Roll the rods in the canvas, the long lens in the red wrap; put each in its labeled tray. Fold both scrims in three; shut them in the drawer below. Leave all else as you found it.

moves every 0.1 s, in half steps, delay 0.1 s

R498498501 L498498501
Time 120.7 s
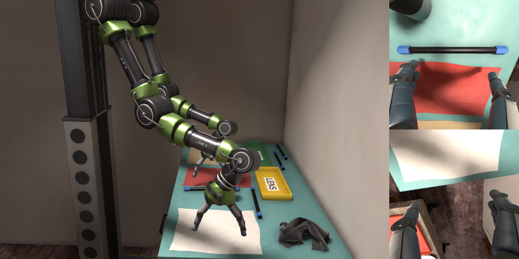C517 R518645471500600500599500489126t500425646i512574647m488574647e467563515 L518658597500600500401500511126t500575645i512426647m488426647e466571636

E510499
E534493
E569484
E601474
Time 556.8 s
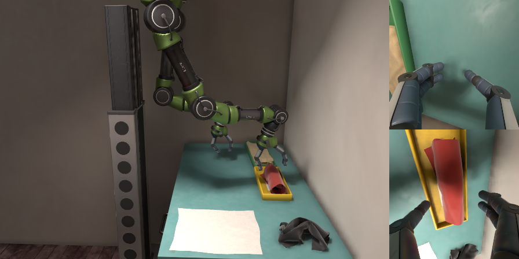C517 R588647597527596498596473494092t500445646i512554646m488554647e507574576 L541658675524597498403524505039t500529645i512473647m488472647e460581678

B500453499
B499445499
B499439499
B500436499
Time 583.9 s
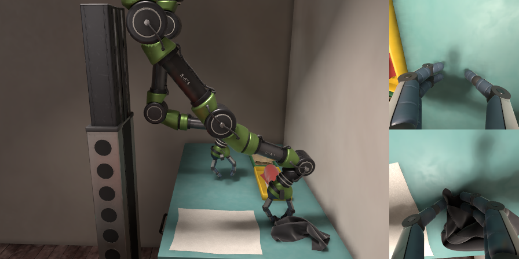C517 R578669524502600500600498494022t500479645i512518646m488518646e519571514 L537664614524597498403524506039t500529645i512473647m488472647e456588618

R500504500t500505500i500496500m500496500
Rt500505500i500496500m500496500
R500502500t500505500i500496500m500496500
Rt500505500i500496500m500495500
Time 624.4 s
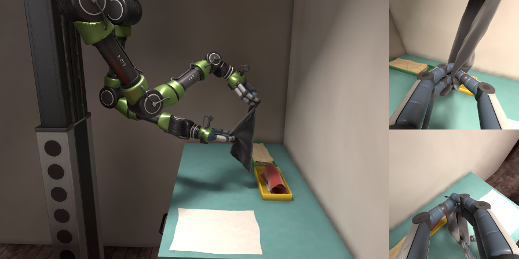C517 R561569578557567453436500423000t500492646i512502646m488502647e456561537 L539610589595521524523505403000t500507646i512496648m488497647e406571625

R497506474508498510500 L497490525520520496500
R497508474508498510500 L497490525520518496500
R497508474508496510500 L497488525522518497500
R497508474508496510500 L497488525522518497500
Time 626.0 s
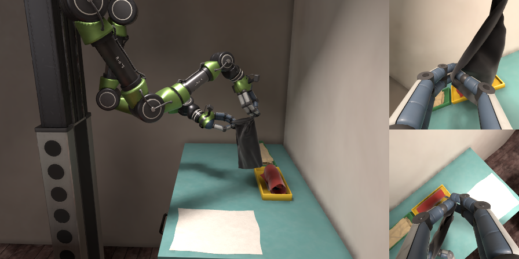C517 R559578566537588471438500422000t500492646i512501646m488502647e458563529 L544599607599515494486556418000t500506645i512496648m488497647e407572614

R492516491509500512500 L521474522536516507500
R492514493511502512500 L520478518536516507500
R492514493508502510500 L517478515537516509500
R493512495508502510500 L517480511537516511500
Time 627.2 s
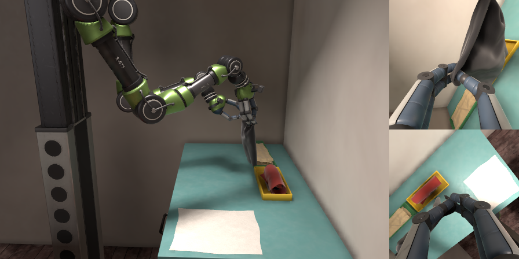C517 R556586565520596483436500423000t500492646i512501646m488502647e460562526 L554591613590541484457586475000t500506645i512497647m488497647e429574617

R493508497508500509500 L516484501540506516500
R495508497508502509500 L515486501539506518500
R495506497506502507500 L512488499532504516500
R495504497505502505500 L508490498523502512500
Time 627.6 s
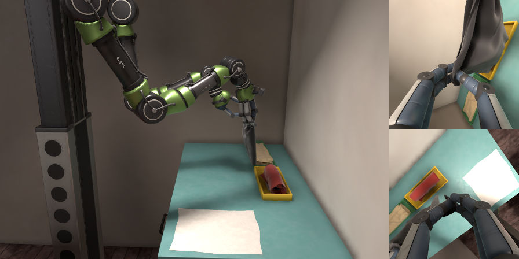C517 R555587565515598487436500423000t500492646i512501646m488502647e461562525 L557589614585552491448585497000t500506645i512497647m488497647e438573617

R495502497503500503500
hold
L498498500502500502500
hold
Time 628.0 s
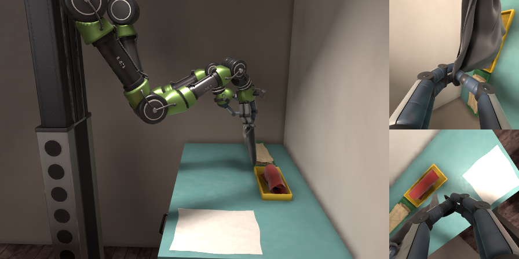C517 R555588565513598489436500423000t500492646i512501646m488502647e461562525 L558588614583556495444583503000t500506645i512497647m488497647e440573617

hold
hold
hold
L498498498
hold
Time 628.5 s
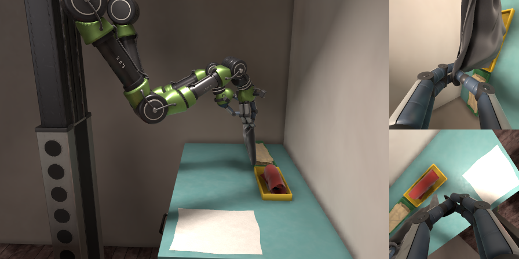C517 R555588565513598489436500423000t500492646i512501646m488502647e461562525 L558588614583556495444583503000t500506645i512497647m488497647e441573617

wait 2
R498500498
R502506502500500502500 L503506503
R508514507503500503500 L508516507500500502500
R513528514505500505500 L513530514501500504500
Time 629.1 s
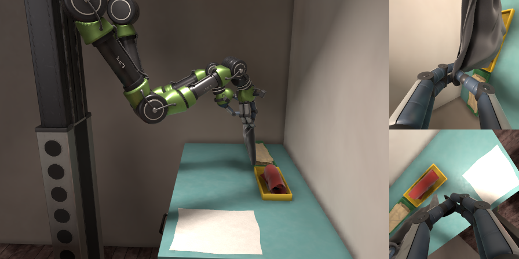C517 R555589565513599489436500423000t500492646i512501646m488502647e462562525 L558589614583556495444583503000t500506645i512497647m488497647e441573617

R514540517508500507500 L514542517501500506500
R510546518508500507500 L506548517502500508500
R499546516506500507500 L493548516502500508500
R483544514505498505500 L476542513500500508500
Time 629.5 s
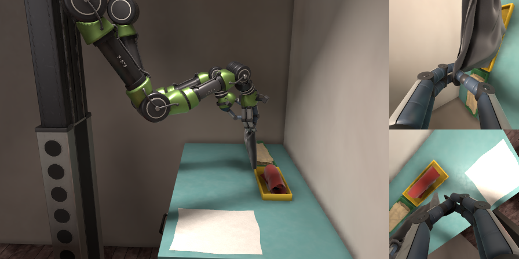C517 R558595568509599492436500423000t500492646i512501646m488502647e464560526 L560596617580559495441581504000t500506645i512497647m488497647e442572617

R466540511505498505500 L459540511500500510500
R451540508505500505500 L447540509501500512500
R444538508 L442538508502500512500
R444540506503500503500 L444540508502500510500
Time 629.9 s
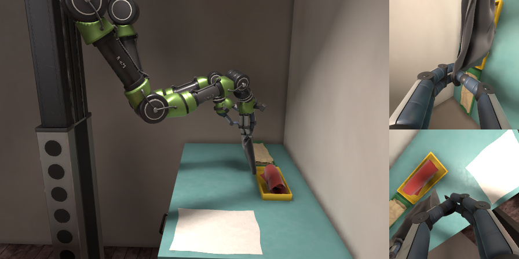C517 R552602570506600495436500423000t500492646i512501646m488502647e459563524 L554603619577564495436577504000t500506645i512497647m488497648e437573617

R448540505503500503500 L448540507502500510500
R450540505503498503500 L452542504500500510500
R452542504 L454542506500500510500
R454542504502498502500 L454542504500500510500
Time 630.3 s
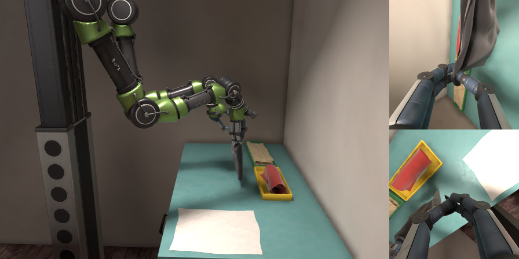C517 R544609571504600497437500423000t500492646i512501646m488502647e452566522 L546610620573568496432573504000t500506645i512497647m488497648e431574617

R456542503 L454542506502500508500
R454542504503498503500 L454544504502500508500
R456542503 L456544503500500508500
R456544503 L456546503500500510500
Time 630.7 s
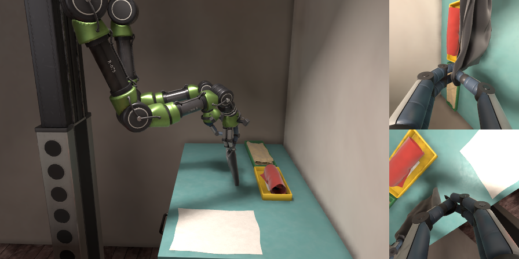C517 R536617572503600498437500422000t500492646i512501646m488502647e446569520 L538618621570572496428570505000t500506645i512497647m488497648e425574617

R456544503502498502500 L456544503500500510500
R455544501 L456546503502500510500
R455542501502498502500 L456544503502500508500
R455542501 L456544503502500508500
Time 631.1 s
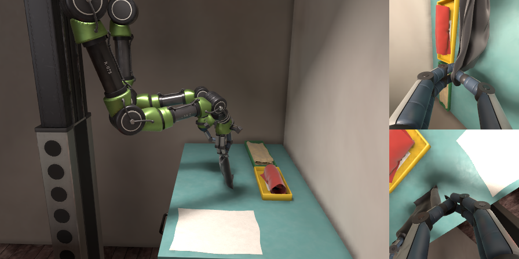C517 R529624573502600499438500421000t500492646i512501646m488502647e441571518 L531626622565576496425565505000t500506645i512497647m488497648e421574616

R453544502501498504500 L454544504500500508500
R453544502 L456544503500500510500
R455544501503498503500 L455544501500500510500
R455544501 L455546501502500510500
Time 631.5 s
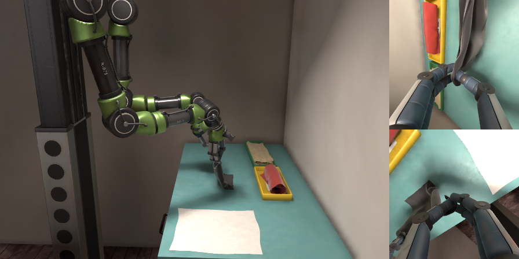C517 R522632574500600499439499421000t500492646i512501646m488502647e436572516 L524634623561579496421562505000t500506645i512497647m488497648e417573616

R455542501502496502500 L455546501502500510500
R455542501503496503500 L457544501502500510500
R455542501 L457544501501500512500
R455544501503498503500 L457544501501500512500
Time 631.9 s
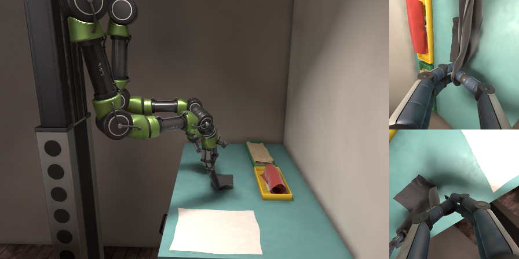C517 R515639574499600501440500420000t500492646i512501646m488502647e432573514 L516642623557582497418557505000t500506645i512497648m488497648e414573615

R453544502503498503500 L458544503501500512500
R455542501 L456546503500500510500t500477487
R455542499503498503500 L455546501500500510500
R455542499503496503500 L455546501500500510500
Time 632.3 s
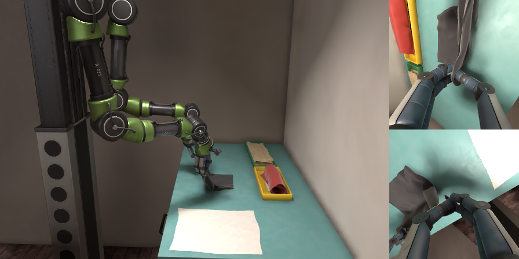C517 R507647575497600502441500419000t500492646i512501646m488502647e428573512 L509650623551586497414551505000t500506645i512497648m488497648e412573615

R453542502 L455544501501500512500
R453542502502496502500 L456544503501500512500
R453542502502498502500 L455544501502500512500
R453540502503496503500 L457544501502500512500
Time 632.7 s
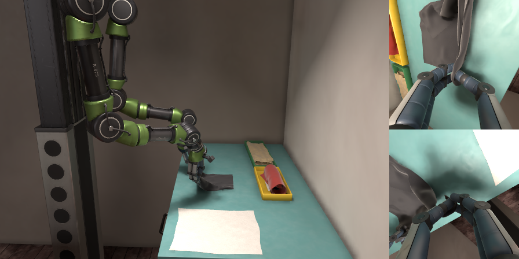C517 R500654575495600503443500418000t500492646i512501646m488502647e425574510 L502658624545589497411546505000t500506645i512497648m488497648e411573615

R453538502503496503500 L457542501501500514500
R461532500 L465534501501500512500
R471522500502498502500 L474526501500500510500
R482512500 L484514501
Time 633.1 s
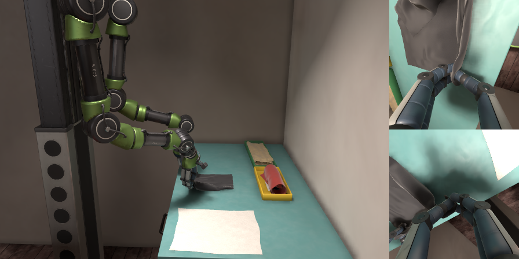C517 R493660575493600504444500417000t500492646i512501646m488502647e423574509 L495664624539592498408539505000t500506645i512497648m488497648e411573615

hold
hold
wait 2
Rt500521488i500487492m500485492
Rt500505495i500502497m500501497
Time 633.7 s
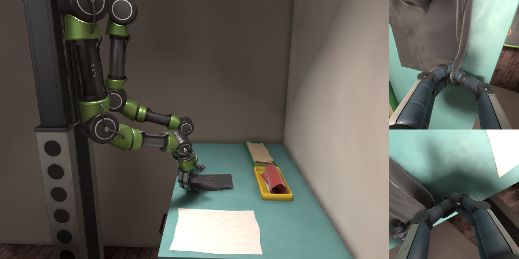C517 R491661576493600505445500417000t500492646i512501646m488502647e422574509 L494666624537593498407537505000t500506645i512497648m488497648e411573615

Rt500486499i500515500m500519500
Rt500485500i500520501m500524501
Rt500477501i500523501m500523501
Rt500487501
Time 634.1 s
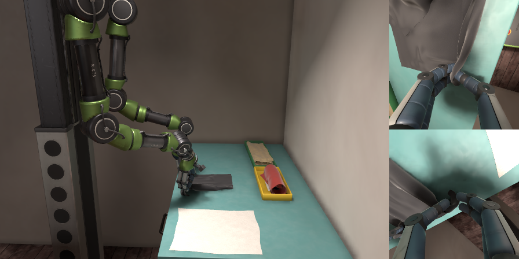C517 R491661575493600505445500417027t500477645i512519647m488523647e422574509 L494666624537593498407537505000t500506645i512497648m488497648e411573615

Rt500494500i500509500m500505500
hold
Ri500501500
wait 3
R498490492500494500500
R497480484500486498500
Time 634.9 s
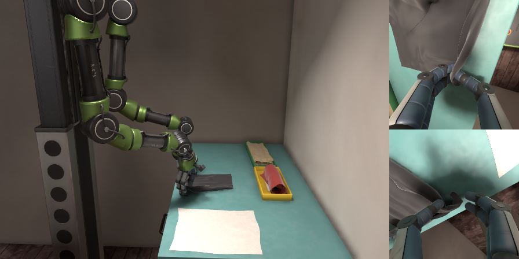C517 R491661575493600505445500417040t500471645i512528646m488528647e422574509 L494666624537593498407537505000t500506645i512497648m488497648e411573615

R496468472499476496500
R494464464497466497500
R496466462495460497500
R497472466495458497500
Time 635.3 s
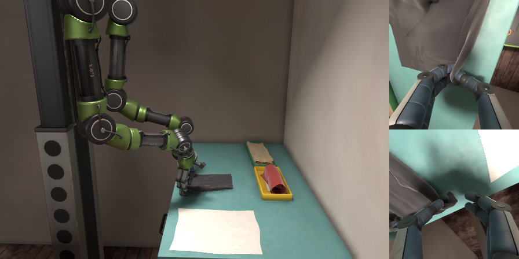C517 R491656571494600503457500410040t500471645i512528646m488528647e419574506 L494666624537593498407537505000t500506645i512497648m488497648e411573615

R500478469493458497500
R500482471493456497500
R502484473493456497500
R502486473493456497500
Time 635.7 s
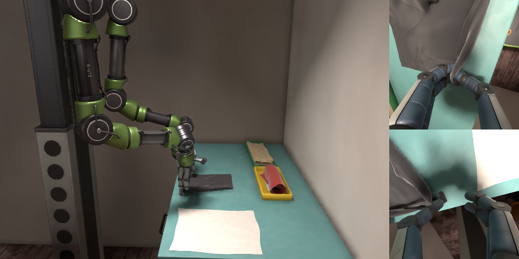C517 R491653566496600498481497402040t500471645i512528646m488528647e419574506 L494666624537593498407537505000t500506645i512497648m488497648e411573615

R503486475493458497500
R501488477493458497500
R501490477493458497500
R502490479493456497500
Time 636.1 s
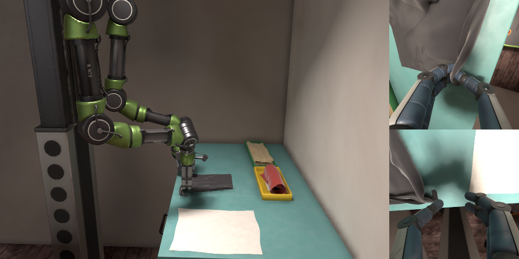C517 R492651561499600494506494400040t500471645i512528646m488528647e420574507 L494666624537593498407537505000t500506645i512497648m488497648e411573615

R502492481493456495500
R503492483495456495500
R503494483495458497500
R503496483493458497500
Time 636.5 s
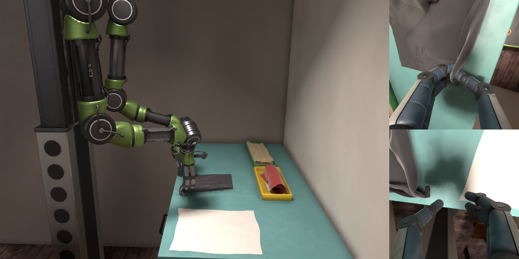C517 R493650558503599490531490405040t500471645i512528646m488528647e422574508 L494666624537593498407537505000t500506645i512497648m488497648e411573615

R503498485493458497500
R501498485493456497500
R499498488495456497500
R499500488497456497500
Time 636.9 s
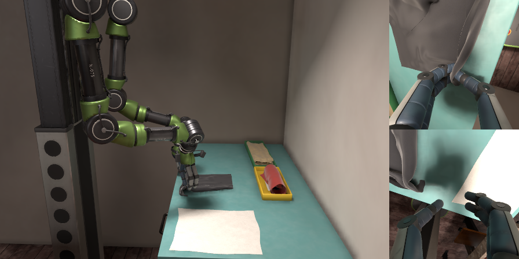C517 R494649556508599488553486417040t500471645i512528646m488528647e424574509 L494666624537593498407537505000t500506645i512497648m488497648e411573615

R499500488497458497500
R499500488497458497500
R500500490495458497500
R500502490495456495500
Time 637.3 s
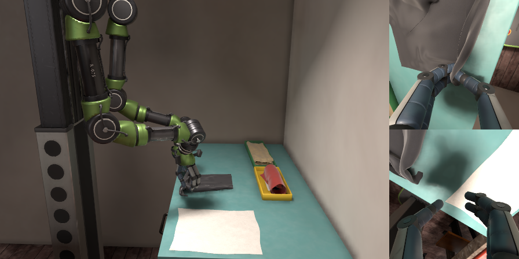C517 R494649554513599489572484433040t500471645i512528646m488528647e424574509 L494666624537593498407537505000t500506645i512497648m488497648e411573615

R500504492495456495500
R498504492497458497500
R498504492497466497500
R499502494498474498500
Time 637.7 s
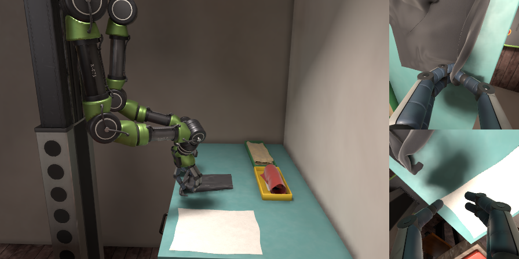C517 R494650552518598491586480453040t500471645i512528646m488528647e425574509 L494666624537593498407537505000t500506645i512497648m488497648e411573615

hold
hold
hold
hold
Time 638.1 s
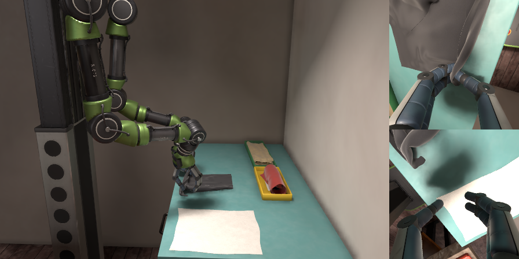C517 R494650552519598492590479461040t500471645i512528646m488528647e425574510 L494666624537593498407537505000t500506645i512497648m488497648e411573615

Lt500481489i500517491m500517491
Lt500497496i500500497m500500497
Lt500514500i500481500m500481500
Lt500521501i500476499m500475500
Lt500524502i500478500m500476500
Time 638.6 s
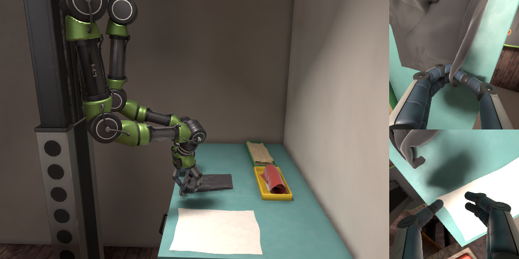C517 R494650552519598492590479461040t500471645i512528646m488528647e425574510 L494666624537593498407537505015t500516645i512484647m488484647e411573615

Lt500514501m500488499
Li500495500
Lt500501500i500499500
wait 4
R504498499500502500500t500495500i500505500m500505500 L497484503500496500500
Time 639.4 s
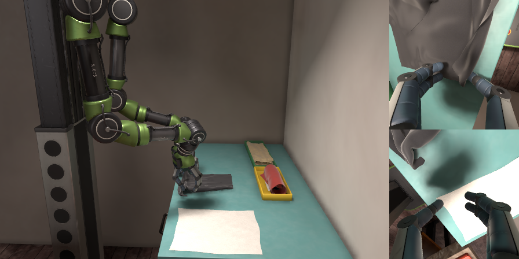C517 R494650552519598492590479461040t500471645i512528646m488528647e425574510 L494666624537593498407537505041t500529646i512472646m488472646e411573615

R512496499500504500500 L495466505500490502500
R527490500500508500500 L493444508501480504500
R537486500500512498500 L494430509499470506500
R546484503502516498500 L497436505497464507500
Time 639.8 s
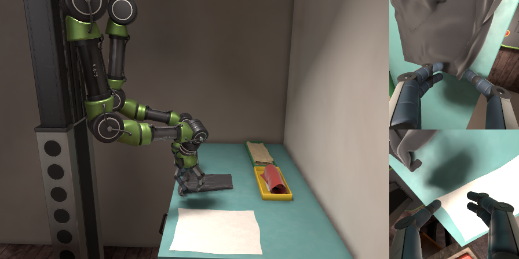C517 R498649552518598491588479457049t500466645i512533646m488532647e428573511 L494658626536593501407536497041t500529646i512472646m488472646e409572614

R547484502502516498500 L500448500495460507500
R550484504500514500500 L509462492495458507500
R550484504500514500500 L514468489495456507500
R550486504500512498500 L519472484495456507500
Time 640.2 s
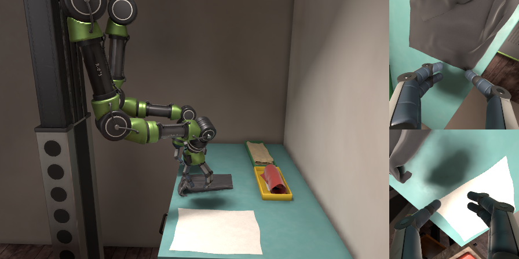C517 R507647552518598489584479450049t500466645i512533646m488533647e435572514 L495651625530595507409531473041t500529646i512472647m488472646e410572614

R548486506500510498500 L524474479495458507500
R546488507500508498500 L531474473493458508500
R549486508500508498500 L536476468493458508500
R548488506498510498500 L541480463493458508500
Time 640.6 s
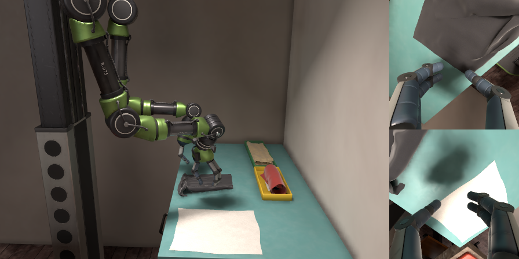C517 R515645553518598488581478445049t500466645i512533646m488533647e441571516 L500647621524596511417526450041t500529646i512472647m488472646e416573616

R549488508498510498500 L546482457495458507500
R549488510500508498500 L553484452495456505500
R547488510500508498500 L558486445493456506500
R548488512500508498500 L562488438493456506500
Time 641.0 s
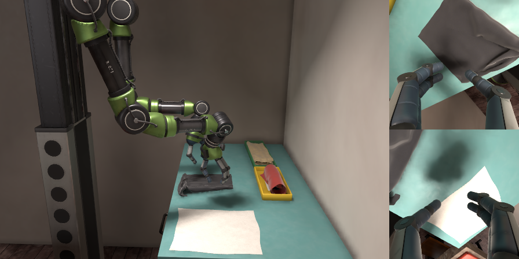C517 R524643555518597486578477441049t500466645i512533646m488533647e449568519 L508644614517598514431522430041t500529646i512472647m488472646e425574617

R548490512500508498500 L567490433493458508500
R550490514500508498500 L576492427493458508500
R548492512500508498500 L578494422493460506500
R539492512500508498500 L567494433495466505500
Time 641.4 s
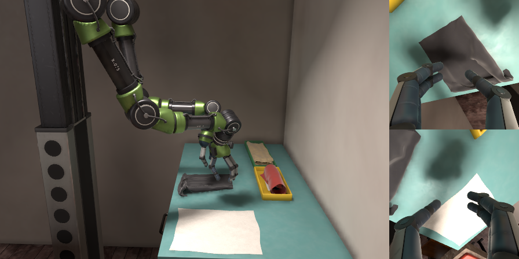C517 R532642557518597485575476438049t500466645i512533646m488533647e457564522 L520643602509599514450517415041t500529646i512472647m488472646e439573616

R528494508 L550496446497474503500
R513494505500504498500 L528496468
hold
hold
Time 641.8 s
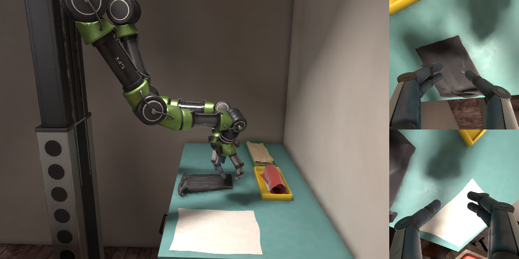C517 R536641559518597484573476436049t500466645i512533646m488533647e461563524 L527643595505599514460515410041t500529646i512472647m488472646e446572614

R498498498
hold
hold
hold
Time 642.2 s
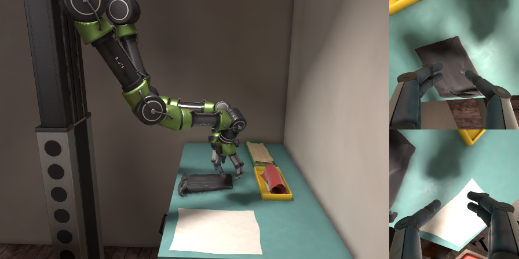C517 R536641558519597484573475436049t500466645i512533646m488533647e461563524 L527643595506599513460515410041t500529646i512472647m488472646e446572614

hold
L500498500
hold
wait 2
B500501500
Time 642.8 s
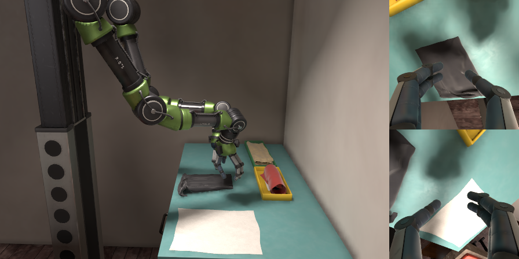C517 R536641558519597484573476436049t500466645i512533646m488533647e461563524 L527643595506599513460515410041t500529646i512472646m488472646e446572614

B500507500
B499519500
B498533500
B497545500
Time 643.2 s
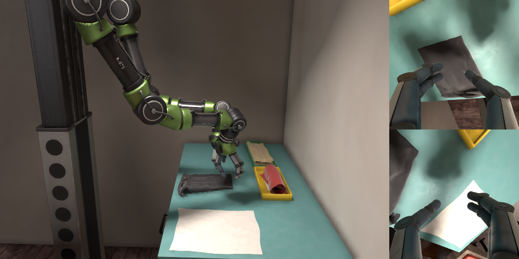C517 R536641564519597485573476435049t500466645i512533646m488533647e461563531 L528642600506599514460515410041t500529646i512472647m488472646e446572621

B497553500
B497556500
B497555500
B498549500
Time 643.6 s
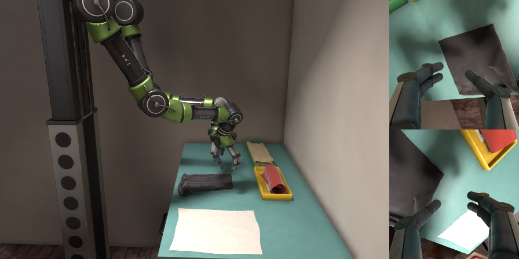C517 R536641589519597484573475436049t500466645i512533646m488533647e461563554 L528643626506599513460514410041t500529646i512472646m488472646e446572644

B498540500
B498528500
B499514500
hold
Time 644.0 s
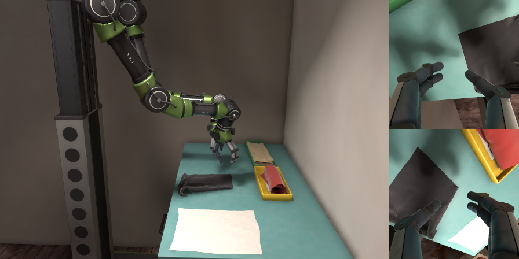C517 R537641602519597484573475436049t500466645i512533646m488533647e461563566 L528643638506599513460514410041t500529646i512472647m488472646e447572657

L497498495
hold
hold
hold
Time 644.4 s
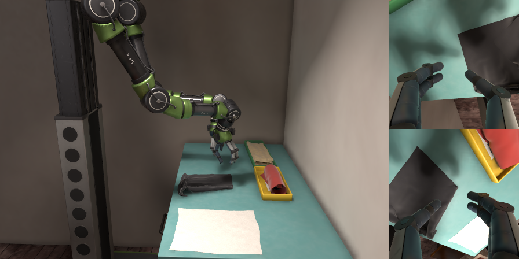C517 R537641600519597484573476436049t500466645i512533646m488533647e461563566 L528643637506599514460515410041t500529646i512472647m488472646e447572657

hold
hold
hold
hold
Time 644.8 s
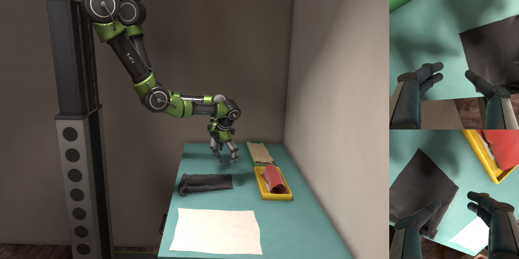C517 R537641601519597484573475436049t500466645i512533646m488533647e461563566 L528643638506599513460515410041t500529646i512472647m488472646e447572657

hold
R498504498e504504501 L498504498e504506499
R498518500e504518501 L498520500e504520499
R498538500e504536501 L498538500e504536499
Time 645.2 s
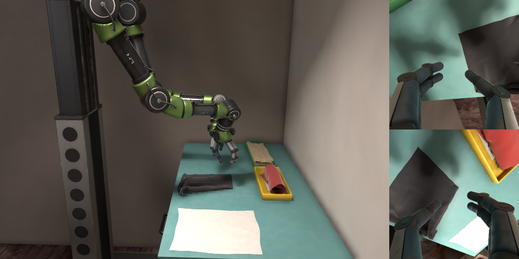C517 R537642601519597484573476436049t500466645i512533646m488533647e461563566 L528644638506599513460515410041t500529646i512472647m488472646e447573657

R498554500e504546501 L498554500e504548499
R498562498e507550503 L498562500e504552499
R500560498e504550501 L498560498e504552499
R498554498e504552501 L498554498e504552499
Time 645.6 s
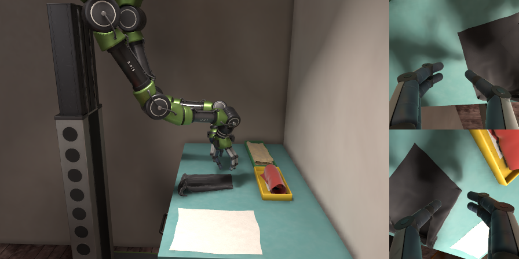C517 R537652601519597484573476436049t500466645i512533646m488533647e462572566 L528654638506599513460515410041t500529646i512472647m488472646e447581657

R498540498e500554500 L498540498e502554500
Re500540500 Le500538500
R498508500
R498500500
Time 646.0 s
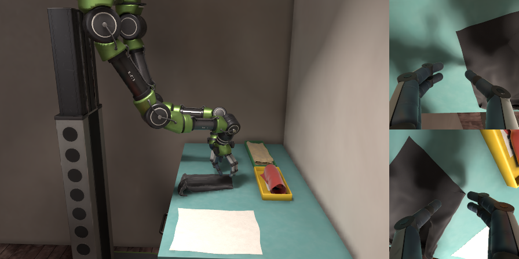C517 R537657601519597484573475436049t500466645i512533646m488533647e461579566 L528659638506599513460515410041t500529646i512472647m488472646e446588657

hold
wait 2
R500504498 L500506498
R500510498 L500512498
R500520498 L497522497
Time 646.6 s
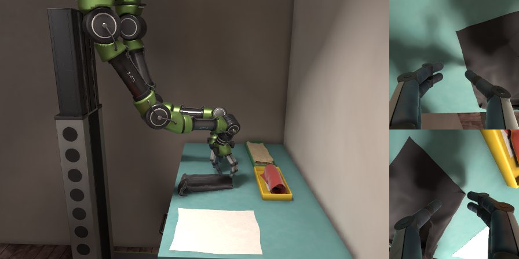C517 R537658601519597484573476436049t500466645i512533646m488533647e461579566 L528659638506599513460515410041t500529646i512472646m488472646e447588657

R500528498 L497530497
R500534498 L497536495
R500536498 L499538494
R500530498 L497532497
